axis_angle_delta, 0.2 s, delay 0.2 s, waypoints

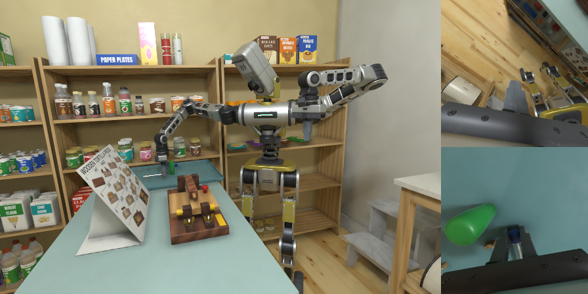R 187 -586 26, 0 0 -100, 81 58 0, 20. L 380 200 288, 0 0 -100, -48 -88 0, 0. Base. Camera 1285 192 439, -92 -35 -20, -34 94 -4

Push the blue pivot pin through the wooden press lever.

right position: 0.1 0.0 5.8; rotation: 0.47 0.45 0.76 0.4; gripper: 0.0
left rotation: 0.88 0.43 -0.20 0.1
base: 0.0 0.0 0.0
